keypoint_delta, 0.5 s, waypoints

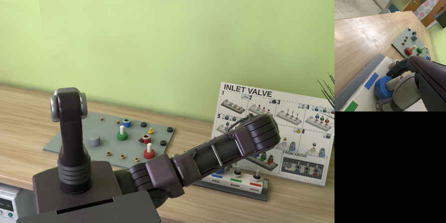R 219 816 1025, 0 100 2, -97 -1 22, 47, tips 12 10 104, 20 69 106, 5 69 105, -8 34 55, -18 33 50. Base. Camera 877, 2 51 86, 100 -5 0

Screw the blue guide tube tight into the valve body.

R499500500496499528504501471t500500500i500501500m500500500l500500500 B500500500
